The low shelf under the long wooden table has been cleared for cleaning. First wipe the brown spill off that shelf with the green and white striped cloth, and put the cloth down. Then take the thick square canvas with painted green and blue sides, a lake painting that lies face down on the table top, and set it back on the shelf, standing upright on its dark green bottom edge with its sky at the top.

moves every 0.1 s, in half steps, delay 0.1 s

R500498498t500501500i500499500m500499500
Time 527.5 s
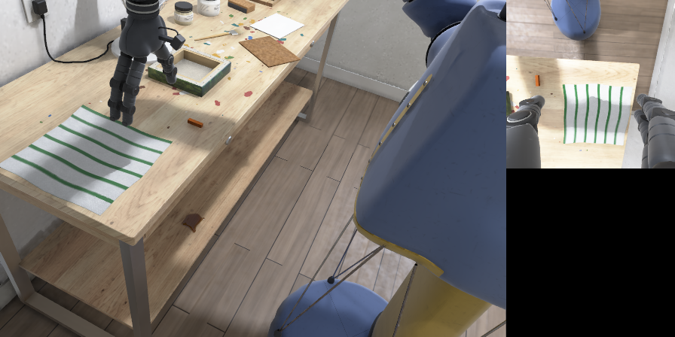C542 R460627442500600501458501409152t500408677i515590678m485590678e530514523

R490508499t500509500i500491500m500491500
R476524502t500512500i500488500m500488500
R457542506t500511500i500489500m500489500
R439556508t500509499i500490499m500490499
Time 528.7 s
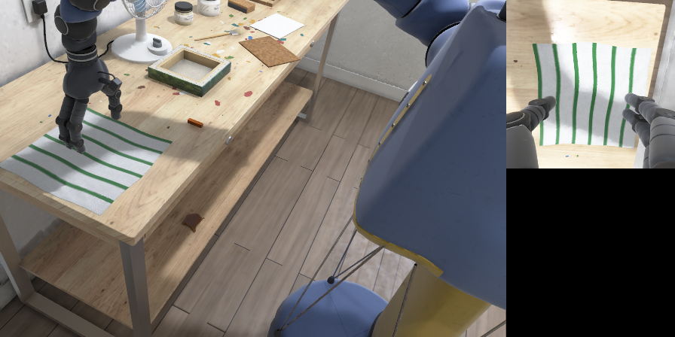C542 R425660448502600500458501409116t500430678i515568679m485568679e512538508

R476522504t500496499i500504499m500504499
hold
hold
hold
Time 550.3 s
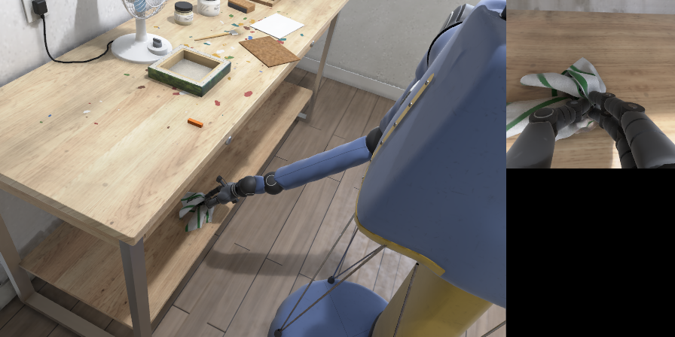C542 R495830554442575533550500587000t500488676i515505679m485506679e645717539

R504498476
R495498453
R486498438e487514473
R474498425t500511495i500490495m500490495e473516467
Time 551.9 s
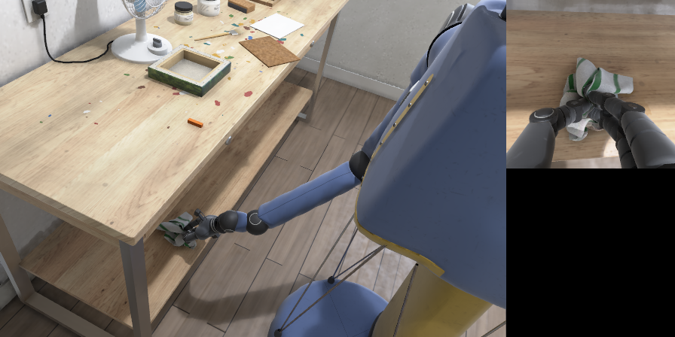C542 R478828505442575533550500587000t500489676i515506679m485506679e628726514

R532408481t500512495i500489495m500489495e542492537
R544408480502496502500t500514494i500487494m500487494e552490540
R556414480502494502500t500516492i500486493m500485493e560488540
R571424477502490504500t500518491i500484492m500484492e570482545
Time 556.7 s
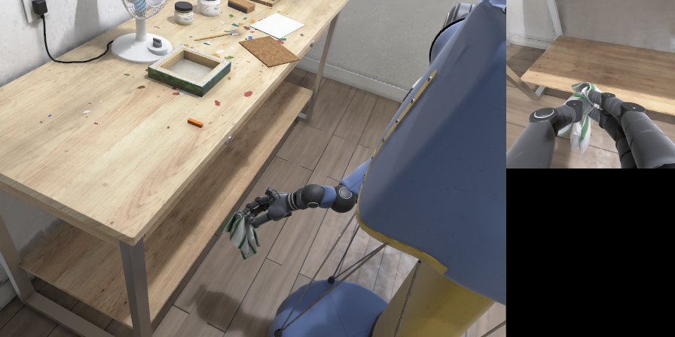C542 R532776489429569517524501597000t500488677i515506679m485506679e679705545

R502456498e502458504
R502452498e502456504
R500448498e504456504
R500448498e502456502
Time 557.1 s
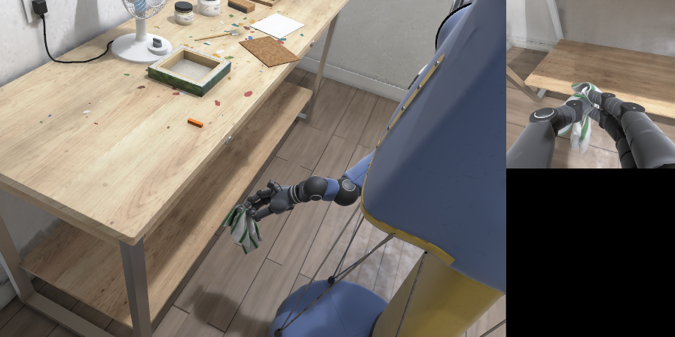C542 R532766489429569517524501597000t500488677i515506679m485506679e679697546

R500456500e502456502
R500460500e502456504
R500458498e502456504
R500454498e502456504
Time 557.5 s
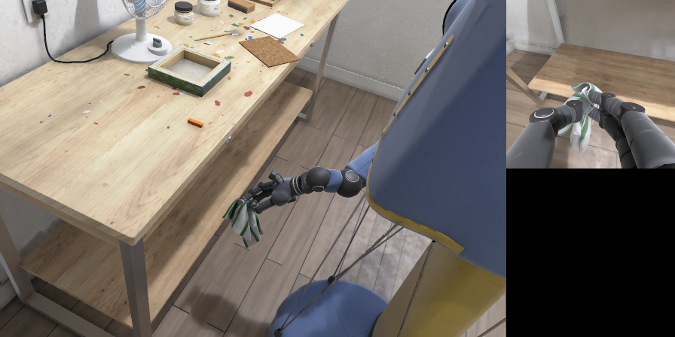C542 R532756489429569517524501597000t500488677i515506679m485506679e679688546

R500458498e502456504
R502458498e502456504
R502458498e502456504
R500456498e504456502
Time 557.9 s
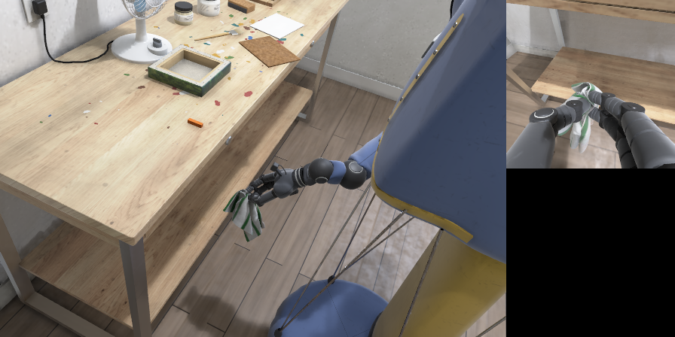C542 R532747489429569517524501597000t500488677i515506679m485506679e679679546

R500456498e502456502
R500454498e502456504
R500456498e502456504
R500456498e502456504
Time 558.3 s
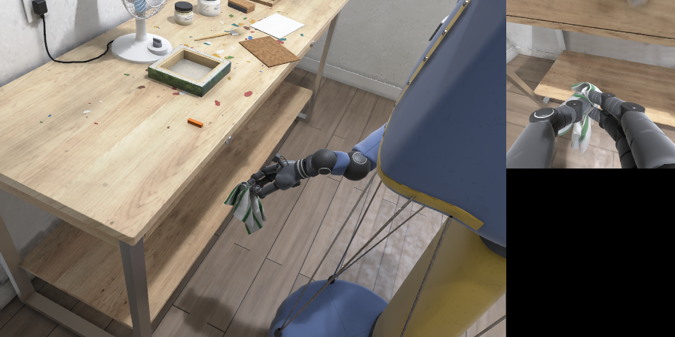C542 R531737489429569517524501597000t500488677i515506679m485506679e679670545

R500458498e502456504
R500456498e502456504
R502458498e502456504
R502456498e504456504
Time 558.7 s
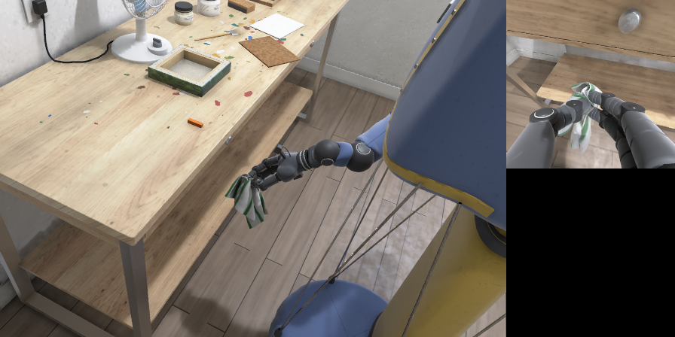C542 R531730489429569517524501597000t500488677i515506679m485506679e679661545

R500456498e502456504
R500458498e502456504
R500460498e502456504
R500456498e502454504
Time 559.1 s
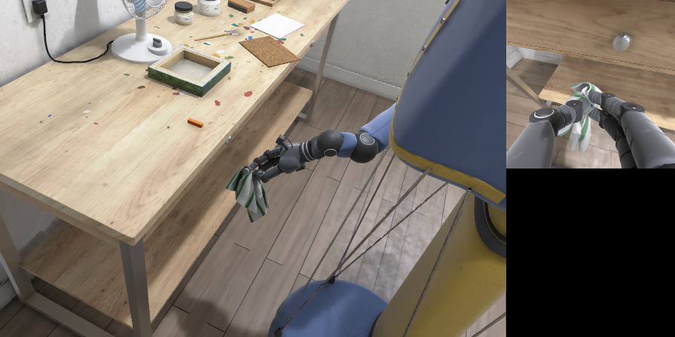C542 R532720489429569517524501597000t500488677i515506679m485506679e679652545

R500452498e502454504
R502454498e504454504
R502458498e502456504
R500458498e502456504
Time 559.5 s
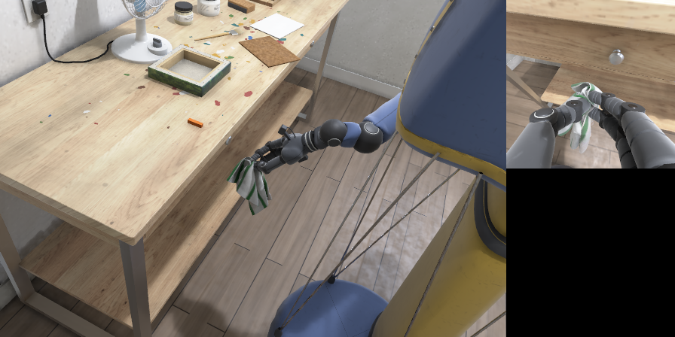C542 R532710489429569517524501597000t500488677i515506679m485506679e679643545

R500462498e502456504
R500468498e500456504
R500476496e500466504
R500482496e502480504
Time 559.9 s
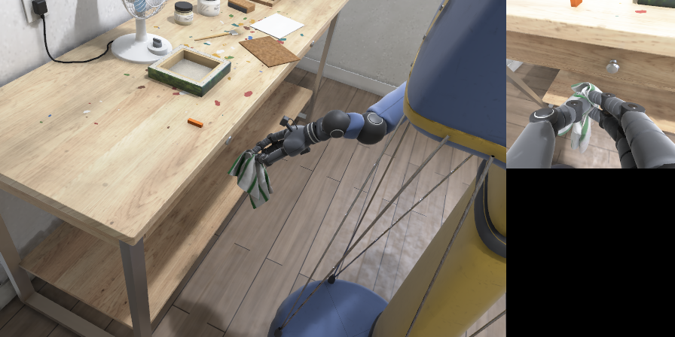C542 R531703489429569517524501597000t500488677i515506679m485506679e679634545

hold
hold
hold
hold
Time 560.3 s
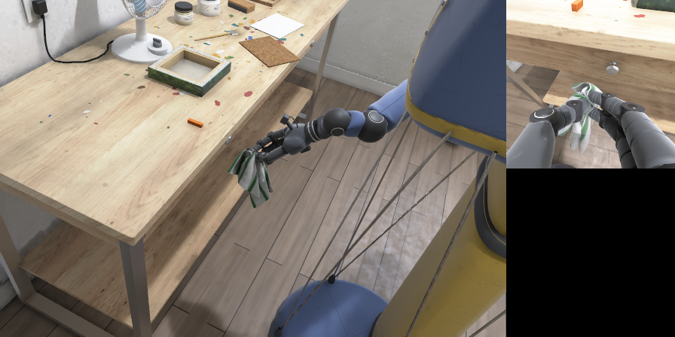C542 R531702489429569517524501597000t500488677i515506679m485506679e679632545

hold
hold
R496480483500496500500
R487460467500492500500
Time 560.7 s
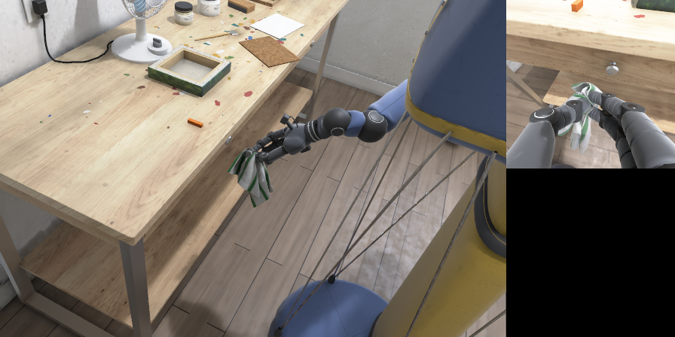C542 R531702488429569517524501597000t500488677i515506679m485506679e679632545

R481442450498488500500
R476430439498486502500e478506500
R473420433498484502500e470510499
R471418431498484502500e466512495
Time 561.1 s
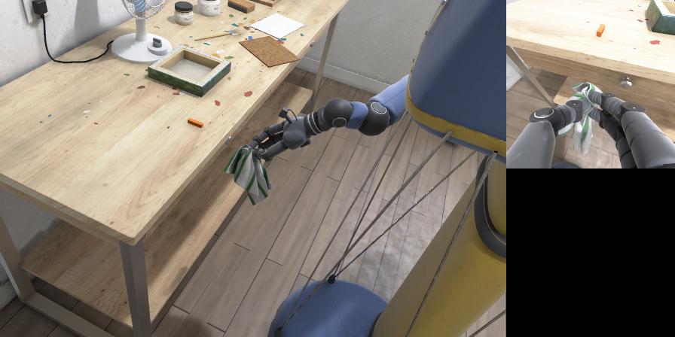C542 R527689477428568509515502599000t500488677i515506679m485506679e675633544

R471418431498484500500t500511495i500490495m500490495
R473420431498484500500t500510496i500491496m500490496
R473420431498482502500
R473420431496482502500e452514493
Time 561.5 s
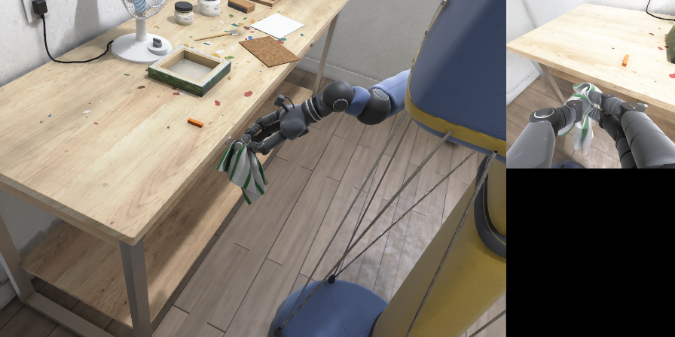C542 R521671463427568500503504600000t500488677i515506679m485506679e667638539

R473418431496484502500t500511495i500490495m500490495e445514490
R471420431498484502500e439516484
R469420430498484502500t500510496i500491496m500491496e434516479
R465420434498484500500
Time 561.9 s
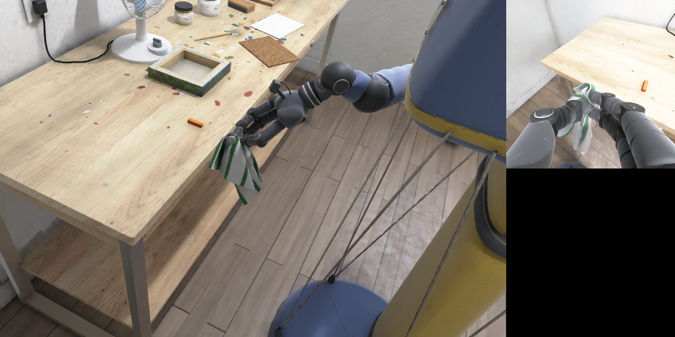C542 R514654448427567489490505599000t500488677i515506679m485506679e655642534

R452422441498488498500
R439426449498494496500t500512495i500489495m500489495e385512468
R427438464501500492500t500511495i500490495m500490495e361500484
R419450482501506490500t500513494i500489495m500489495e361490486
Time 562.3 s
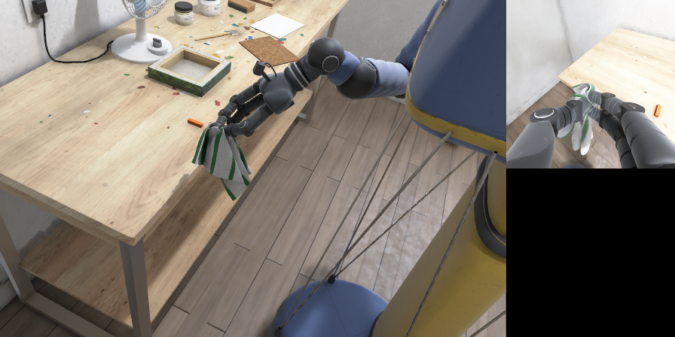C542 R502639437429569483484507598000t500488677i515506679m485506679e634646528

R412466499503512488500t500515493i500487494m500487494e373486479
R406476510503516486500t500517492i500485493m500485493e382482474
R403486524503520486500t500515493i500487494m500487494
R402496530504524484500t500517492i500485493m500485493
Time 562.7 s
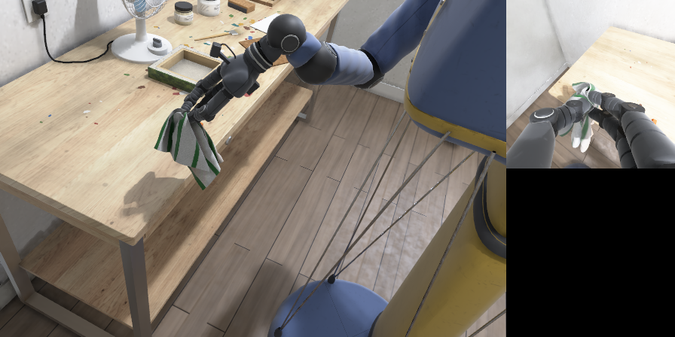C542 R482633439434575492494505600000t500488677i515506679m485506679e603641527

R404504536506524484500t500519491i500484492m500484492
R401508540505524486500t500521489i500482491m500482491
R408524535505522488500
R414538531505518490500
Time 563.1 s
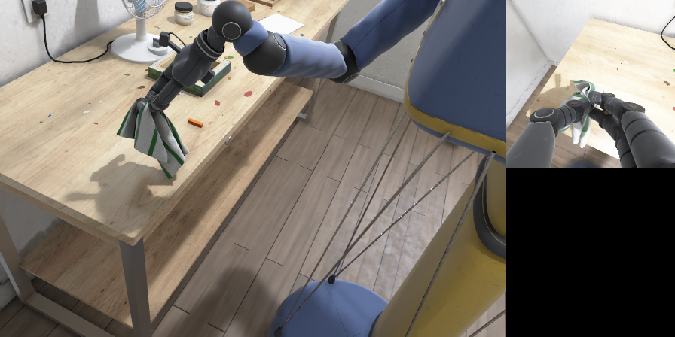C542 R461636447443582505512502599000t500489676i515505679m485506679e583635522

R425558526503512492500
R438574520502508496500
R448588515
R454592513
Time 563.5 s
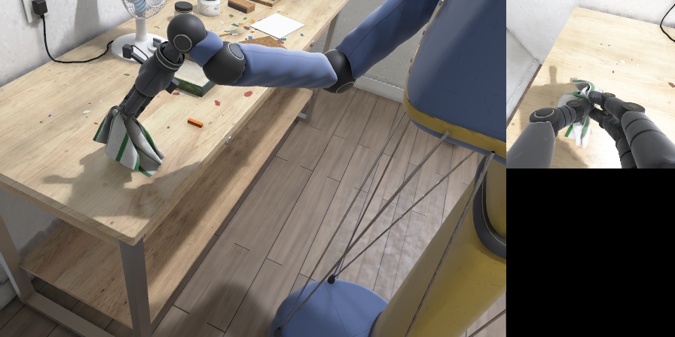C542 R444650453449585512521499598000t500489676i515505679m485506679e577636509

R467584509
R477570506
R485556505
R492548503
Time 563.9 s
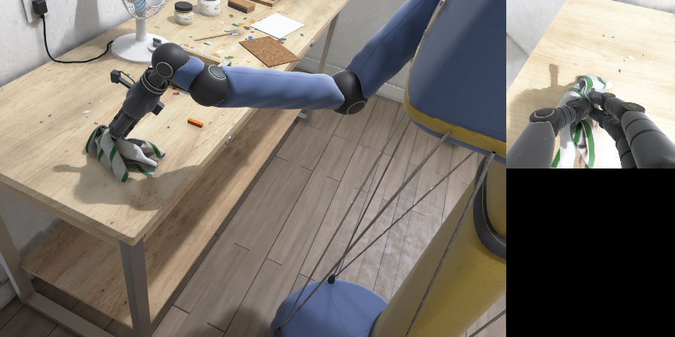C542 R437666455449585512521499598000t500489676i515505679m485506679e584642493

R496528500
R500510498
Rt500518492i500484493m500484493
Rt500512495i500489495m500489495
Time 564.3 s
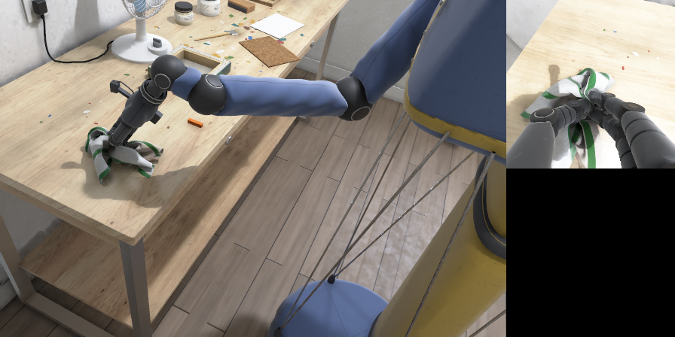C542 R436672456448585512521499598000t500489676i515505679m485506679e587644488

Rt500510496i500491496m500491496
Rt500509496
Rt500500498i500502498m500502498
R502494498t500481500i500523500m500522500
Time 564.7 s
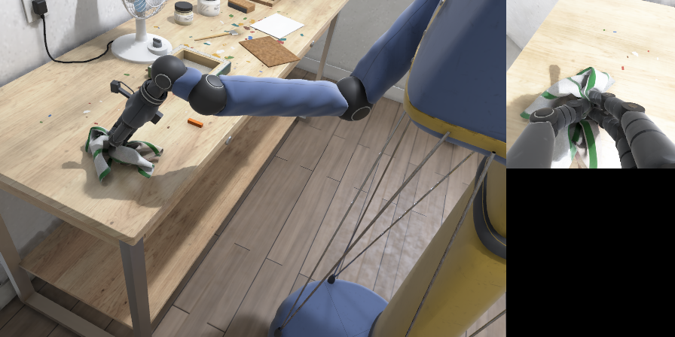C542 R436672456448584512521499598000t500488677i515506679m485506679e587644488

Rt500474501i500530500m500530500
R500494498t500475501
R500494496t500481500i500522500m500522500
R502490496m500513499
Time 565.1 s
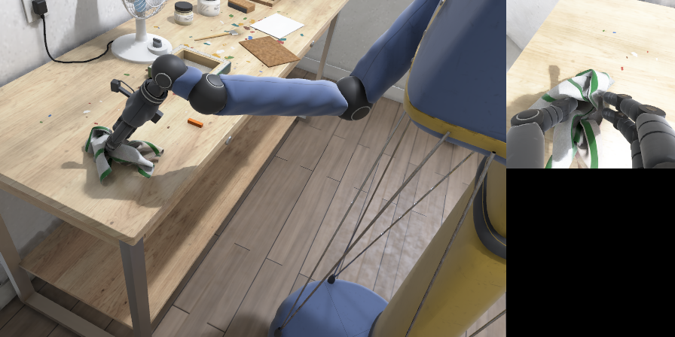C542 R436671456448584512521499598047t500463677i515533679m485533679e587644489

R508472501500502498500
R516450506499504494500
R523426512497506492500
R530414521495506489500
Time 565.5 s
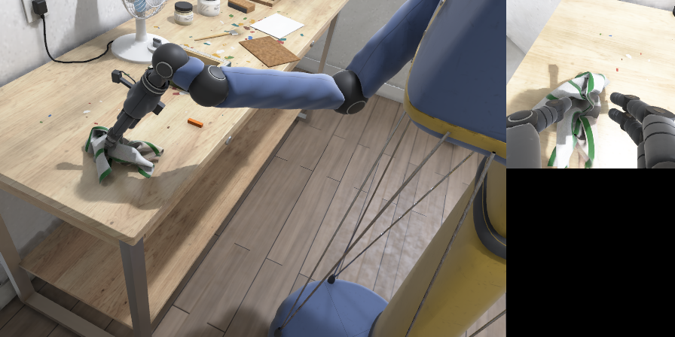C542 R438664457450586512523499597065t500455677i515543678m485543678e584642493

R533424548495508485500
R535448574496510483500
R529476593495510485500
R524500601495508487500
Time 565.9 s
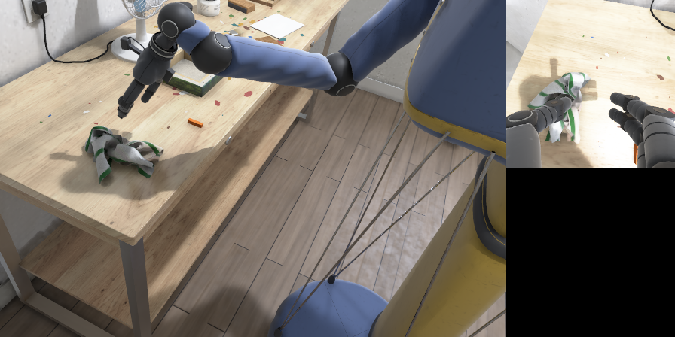C542 R445651470458590512529500596066t500455677i515543678m485543678e579637507

R524510603495508487500
R524512603497508488500
R521512605499508488500
R523514605497508488500
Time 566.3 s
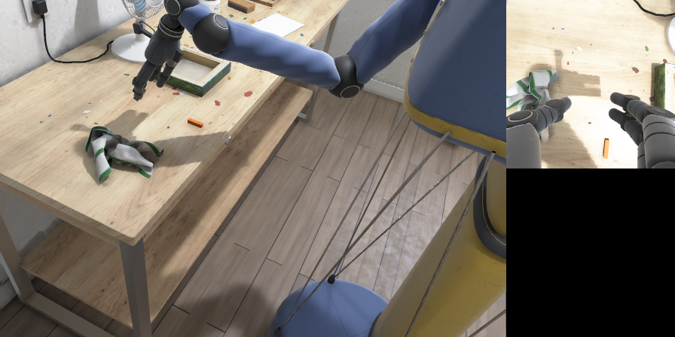C542 R450653493467594511534501594066t500455677i515543678m485543678e584640509

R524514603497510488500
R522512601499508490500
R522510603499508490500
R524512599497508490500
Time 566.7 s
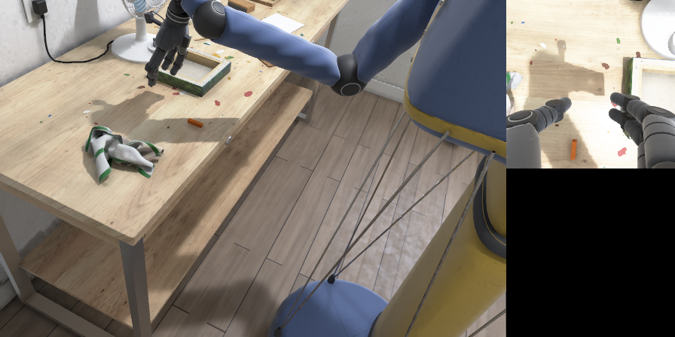C542 R455657516475596509539501592066t500455677i515543678m485543678e587640513

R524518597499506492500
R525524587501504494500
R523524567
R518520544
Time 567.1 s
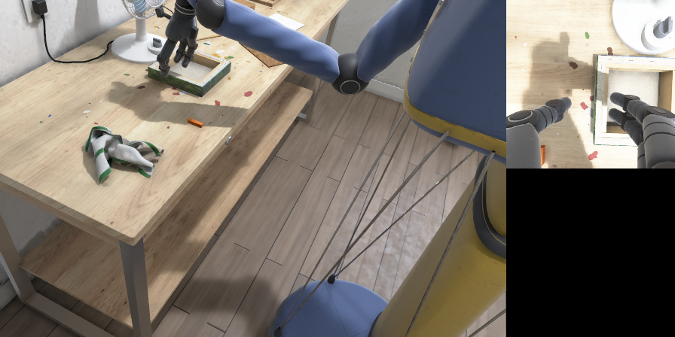C542 R460662537481598508543501590066t500455677i515543678m485543678e589640515

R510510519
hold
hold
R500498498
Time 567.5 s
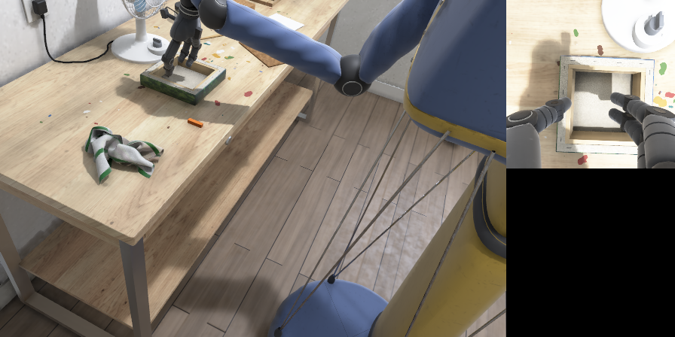C542 R462664541481598509543500590066t500455677i515543678m485543678e591641515

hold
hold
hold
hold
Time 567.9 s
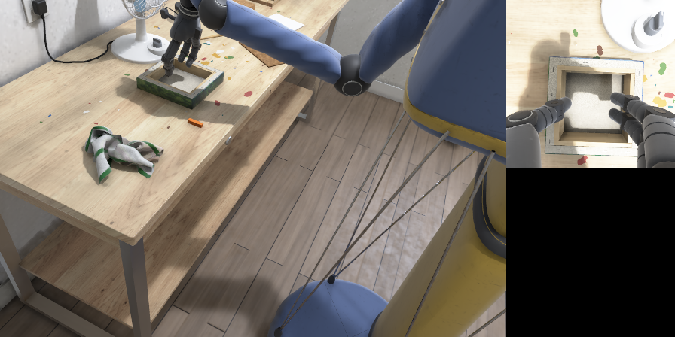C542 R462664541481598509543500590066t500455677i515543678m485543678e591641515

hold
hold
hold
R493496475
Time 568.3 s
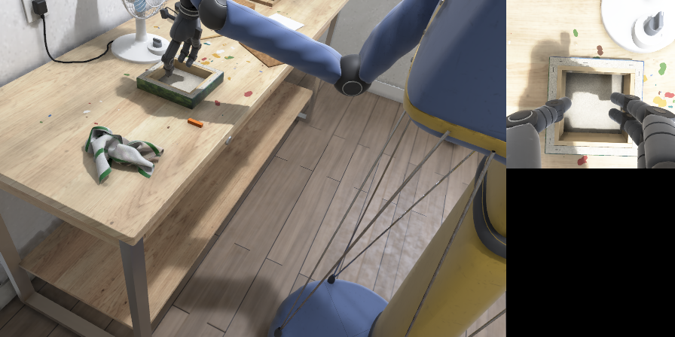C542 R462664541481598509543500590066t500455677i515543678m485543678e591641515

R483496452
R473496429
R470502421500498500500
R472524439
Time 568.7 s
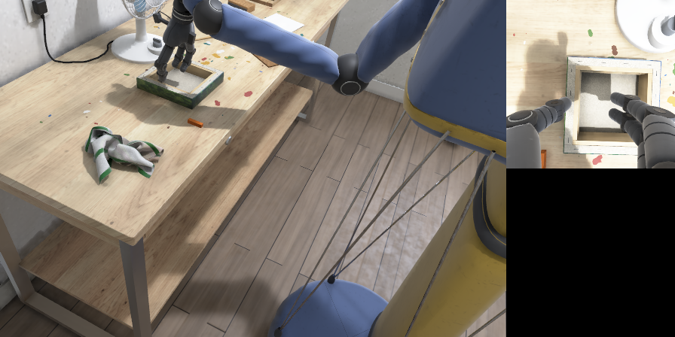C542 R457664530481598509543500590066t500455677i515543678m485543678e589640514

R479546472
R487550491
R494538499
R498520500
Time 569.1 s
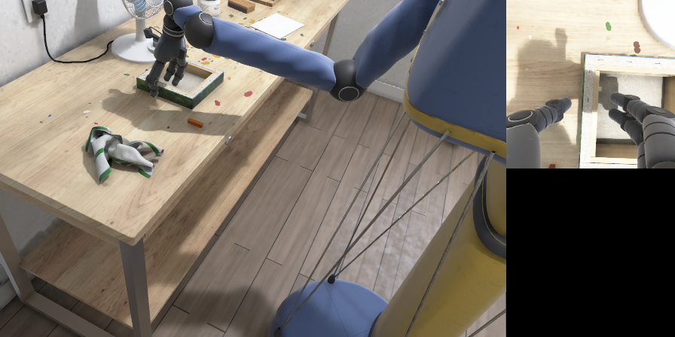C542 R453673524482598509542500591066t500455677i515543678m485543678e586641507

hold
hold
hold
hold
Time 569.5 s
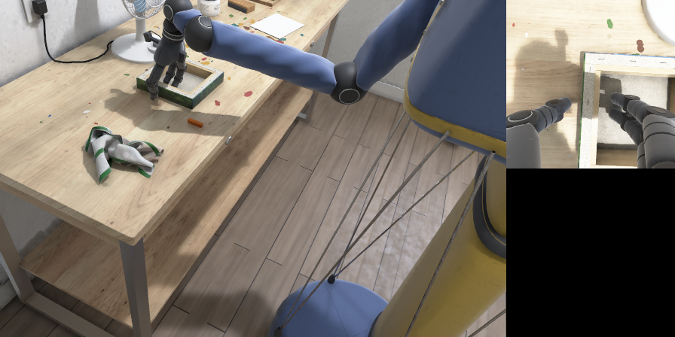C542 R453675525481598509542500591066t500455677i515543678m485543678e586641504

hold
Rt500505500i500495500m500495500
hold
Rt500505500i500494500m500495500
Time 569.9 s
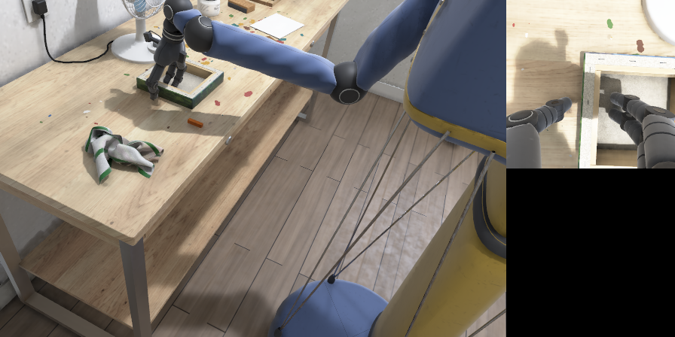C542 R453675525481598509542500591062t500457677i515541678m485542678e586642504

Rt500505500i500494500m500495500
Rt500505500i500494500m500495500
Rt500505500i500494500m500495500
Rt500506500i500494500m500495500
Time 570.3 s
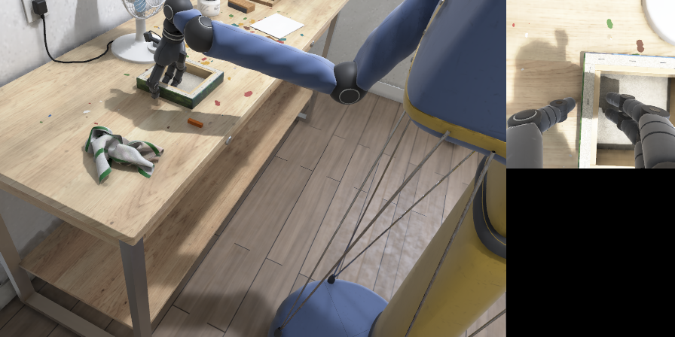C542 R453675525481598509542500591050t500463677i515535679m485536678e586642505

Rt500506500i500494500m500495500
Rt500506500i500494500m500495500
Rt500506500i500494500m500495500
Rt500506500i500494500m500495500
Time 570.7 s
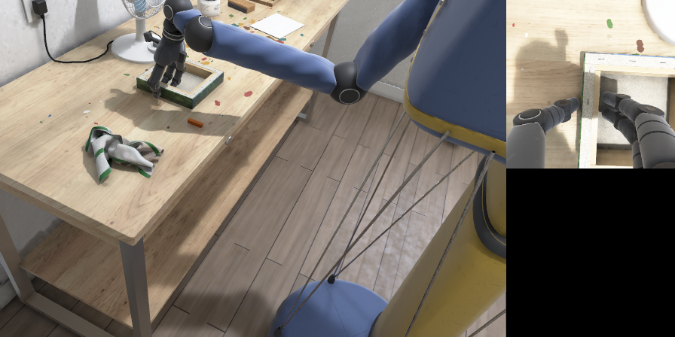C542 R453675525481598509542500591036t500470677i515528678m485530678e586642505

Rt500506500i500494500m500495500
Rt500506500i500494500m500495500
Rt500500499i500494499m500495500
R502498498i500499499m500495500
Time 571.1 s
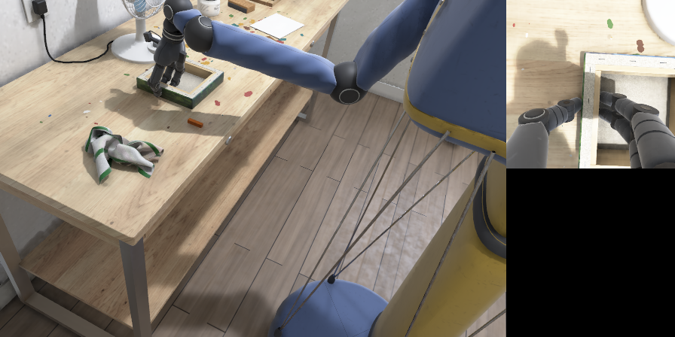C542 R453675524481598509542500591026t500475677i515522679m485524678e586642504

Rt500499499m500495500
Rm500495500
Rt500505499i500496499m500498499
Rt500513496i500490497m500492497
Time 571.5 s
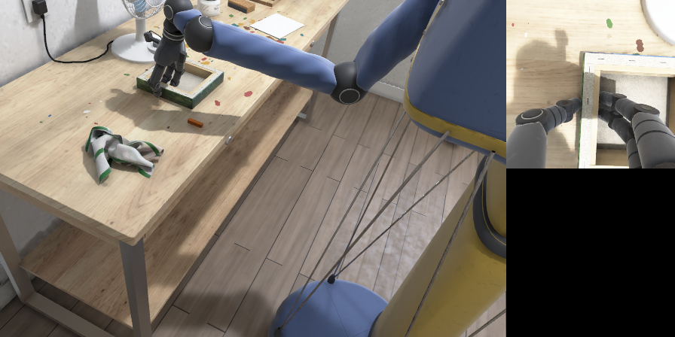C542 R453675525481598509542500591026t500473677i515522678m485521679e586642505

Rt500520493i500484495m500486495
Rt500521492i500483494m500484494
Rt500521492i500483494
Rm500484494
